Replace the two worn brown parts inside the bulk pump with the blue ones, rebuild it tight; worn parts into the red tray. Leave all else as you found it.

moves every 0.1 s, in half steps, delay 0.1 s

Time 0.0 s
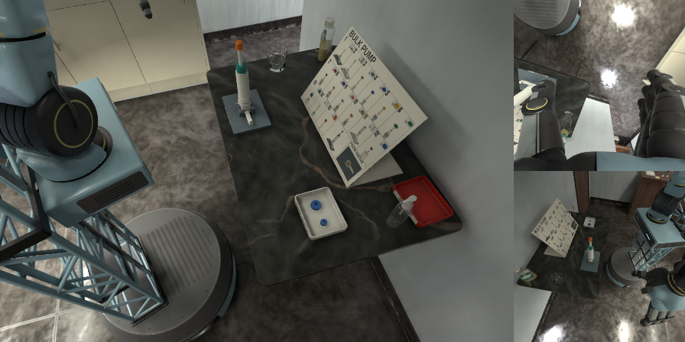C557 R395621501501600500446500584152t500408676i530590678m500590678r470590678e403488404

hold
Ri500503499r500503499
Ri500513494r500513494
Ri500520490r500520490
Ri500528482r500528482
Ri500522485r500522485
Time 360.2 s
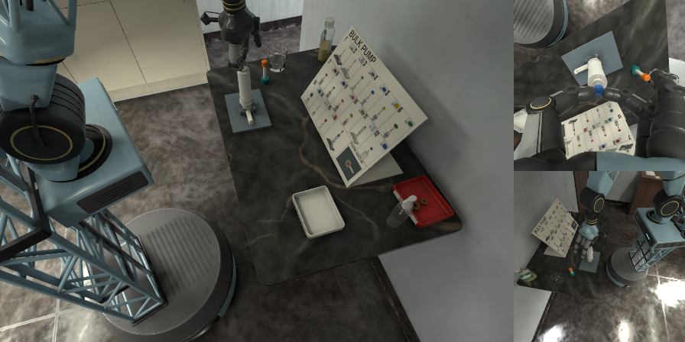C557 R480647451502600510525490596011t500481658i530595676m500515661r470595676e446490375

R501510498
R501510498
R500510500
R500510500
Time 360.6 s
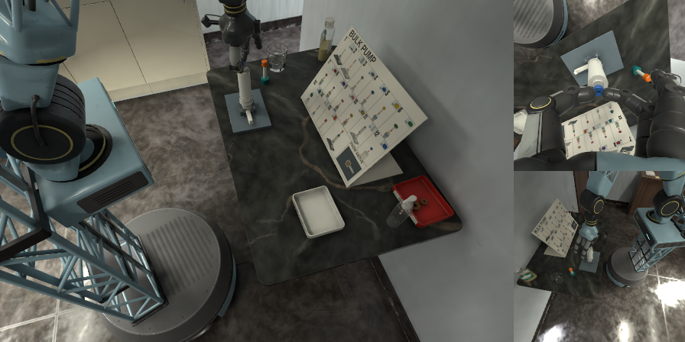C557 R480649451502600510525490596011t500481658i530595676m500515661r470595676e448491376

R500512500
R500510500
R500508500
hold
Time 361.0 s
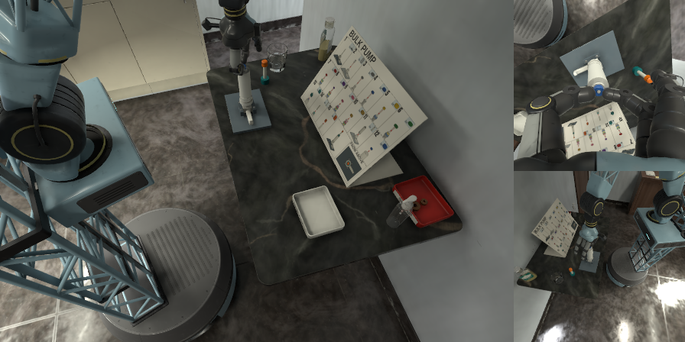C557 R480651451502600510525490596011t500481658i530595676m500515661r470595676e449492377

hold
Rt500503498m500496498
Rt500501499m500499499
Rt500499500m500501500
hold
Rt500498500m500501500
Rt500498500m500502500
Rt500496500m500504500
Rt500496500i500511494m500505500r500511494
Rt500497500i500517491r500517491
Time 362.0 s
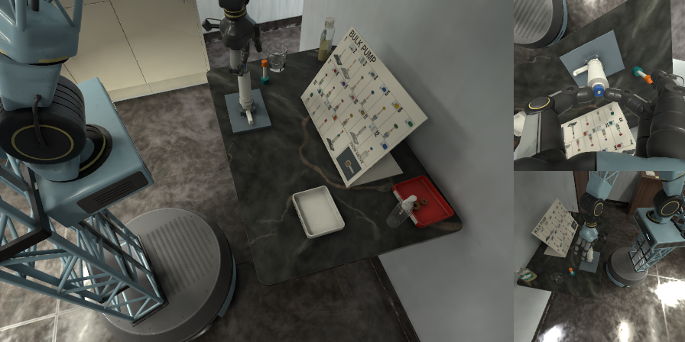C557 R480651451502600510525490596017t500479658i530595676m500518661r470595676e449492377

Rt500499500i500517490r500517490
Ri500515490r500516490
Ri500513490r500514490
Rr500510492
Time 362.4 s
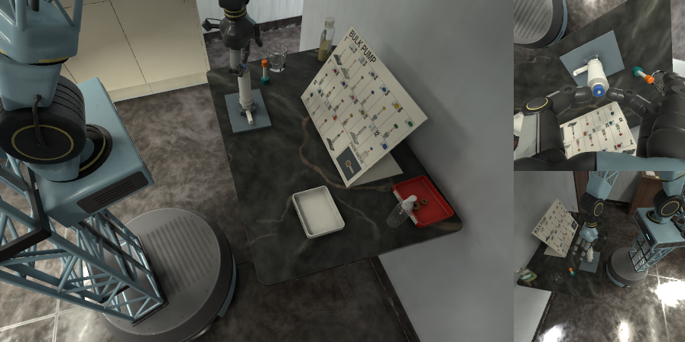C557 R480651451502600510525490596021t500477658i530615664m500521661r470617664e449492377

Ri500507495r500505495
Ri500504497r500503497
R498496499r500505496
R498482499
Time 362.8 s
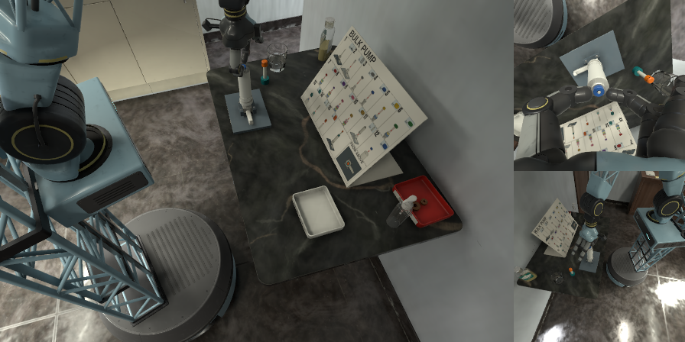C557 R480651451502600510525490596021t500477658i530625657m500521661r470620661e449492377

R502466501500496500500t500499500i500502498m500501499r500504496
R507458514500484497500t500495500m500505499r500501499
R511462530497468497500t500492500m500508500
R517484547494448498500t500490500m500509500e539522504
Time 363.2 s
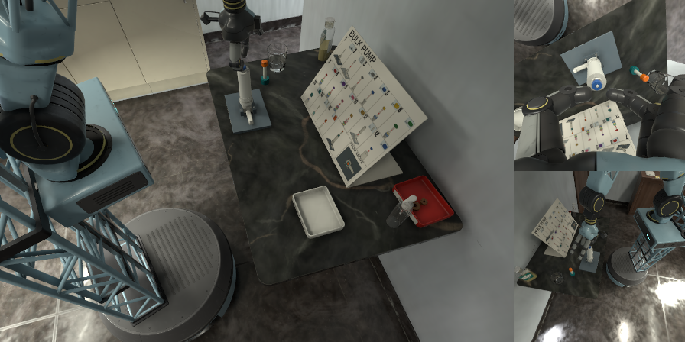C557 R481644453503599510516490598026t500475658i530623659m500524660r470625657e447490374

R524506555495438496500t500493500e561538516
R522518548495446496500
R516522540497454497500
R518536550497444497500
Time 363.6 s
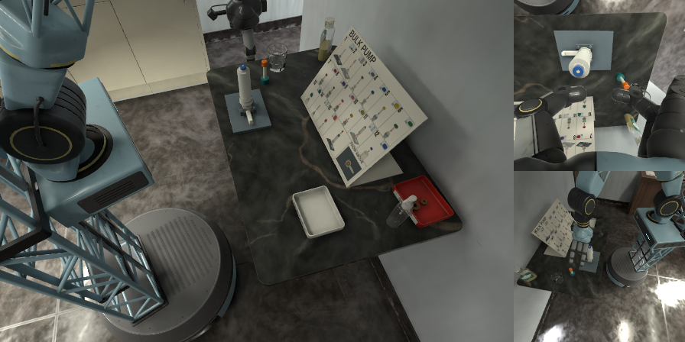C557 R485645463502600507475494597041t500467658i530623659m500531660r470625657e459498378

R527552563495428496500
R531562572494422498500
R528560572494420498500
R529560570496420499500
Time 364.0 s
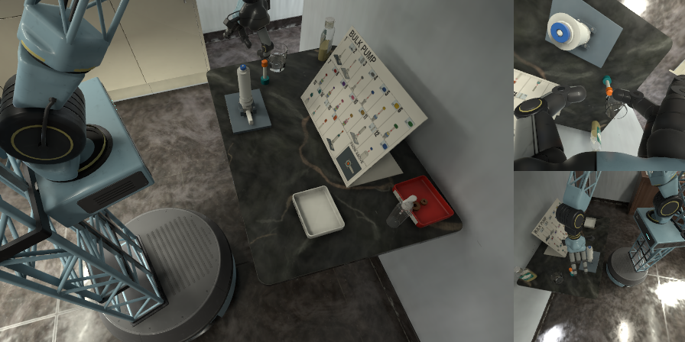C557 R491656477500600503428498569042t500466658i530623659m500531660r470625657e476516389

R528562572496420499500
R524560558498434499500
R512550532501464498500
R504532511501486498500
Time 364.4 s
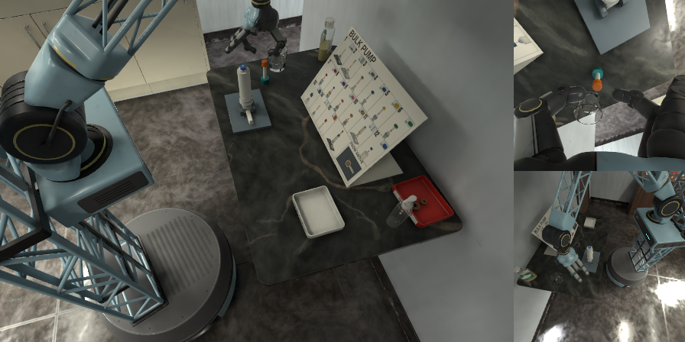C557 R497670490499600500403499523042t500466658i530623659m500531660r470625657e486534398

R500512503
hold
hold
hold
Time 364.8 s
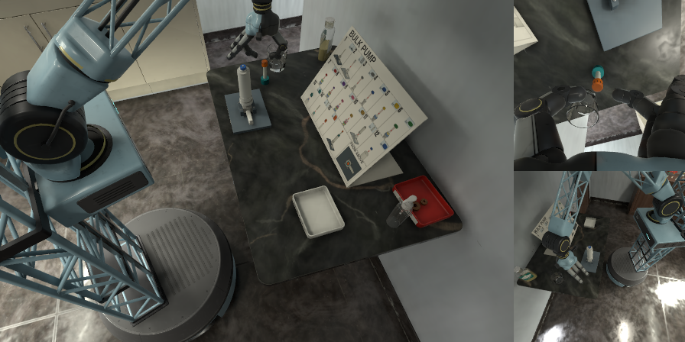C557 R497672491500600500402500520042t500466658i530623659m500531660r470625657e486535399

hold
hold
hold
R502516501e507514504
R503538503e512526510
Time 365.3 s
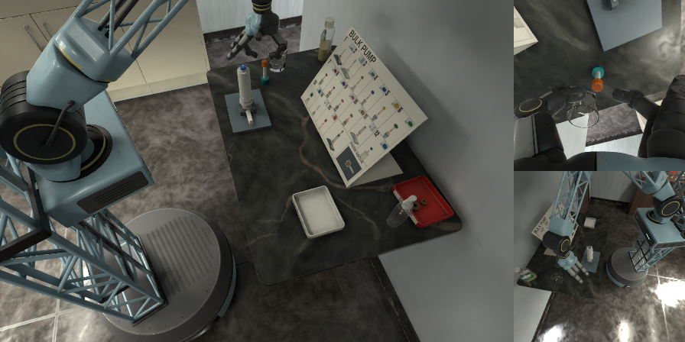C557 R497673491500600500402500520042t500466658i530623659m500531660r470625657e487536399

R503568503e516542522
R502590501e516552530
R500596500e515556532
R501586498e510548528
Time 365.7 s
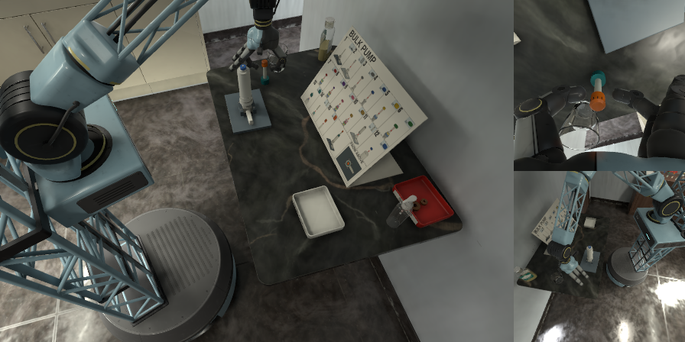C557 R497691492500600500402500520042t500466658i530623659m500531660r470625657e490547405

R500558500501500498500e507534519
R500532500e505520510
hold
hold
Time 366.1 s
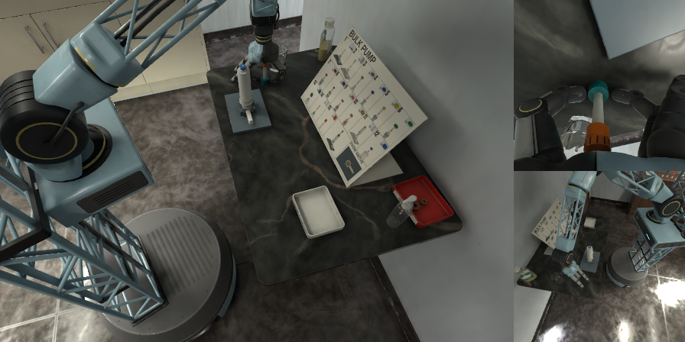C557 R497700492500600500402500520042t500466658i530623659m500531660r470625657e492552407

R500500500
Rt500504500i500502498m500498500
Rt500508500m500495500
Rt500507500
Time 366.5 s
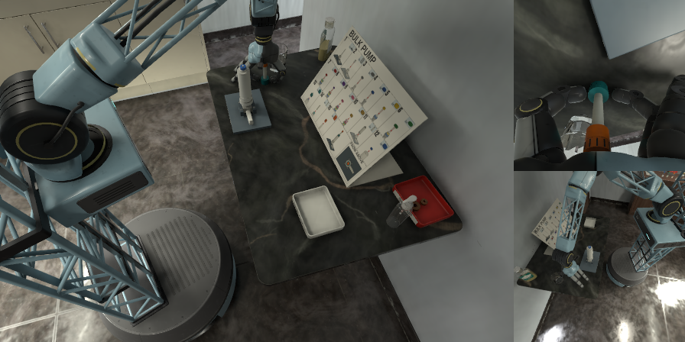C557 R497700492500600500402500520037t500469658i530623659m500530660r470625657e492552408

Rm500495500
Rm500495500
Rt500497500m500499500
Rt500499499i500501499m500497498r500498502
Rt500502498i500497502m500494497r500493506
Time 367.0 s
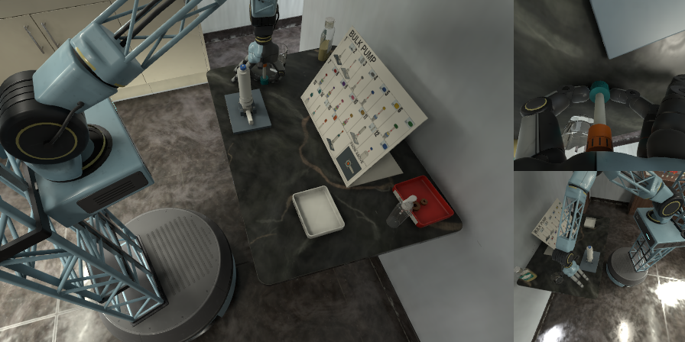C557 R497700492500600500402500520031t500472658i530622659m500526660r470625657e492552408

Rt500504498i500493506m500493497
Ri500492506r500492506
Rt500506498i500494505m500493498r500492506
Ri500495504r500492506
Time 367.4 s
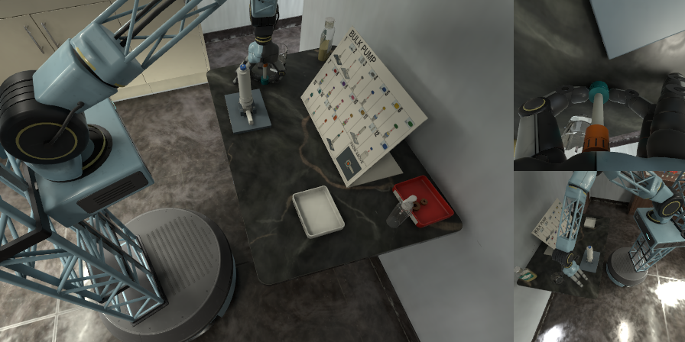C557 R497700492500600500402500520028t500472657i530614666m500524659r470616664e492552408

Ri500493504r500492505
R501498498i500495503m500492497r500492505
R501484498r500492505
R500468497r500492505
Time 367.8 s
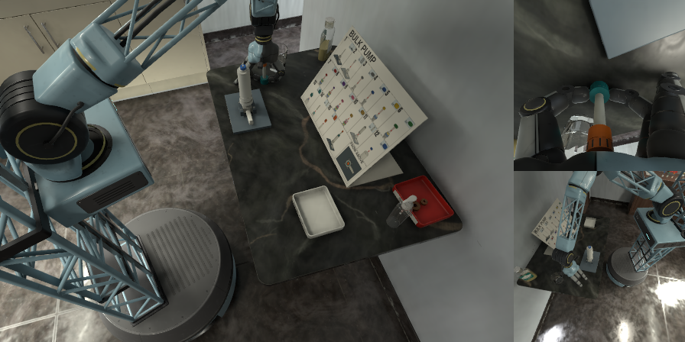C557 R497699492499600500402499520028t500473657i530607671m500524660r470608669e492551407

R497434492500492497500r500492505
R493406483500480500500
R490390472500470500500
R488388465499462502500e491434431
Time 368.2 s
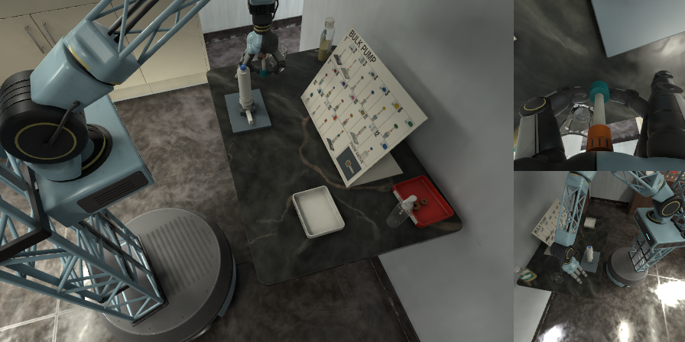C557 R496684489500600501401500510028t500473657i530602674m500524660r470600675e489538398

R483386464499458502500e492438427
R486386461499456502500e488440426
R484386460499458502500e484442427
R483390462499458502500
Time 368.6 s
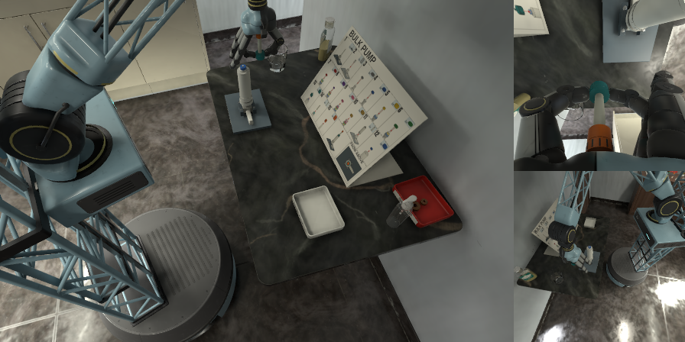C557 R493659481501600501402501479028t500473657i530602674m500524660r470599675e485524382

R485408463499458502500
R486432464497460503500
R488462465497462503500
R488486465499462502500
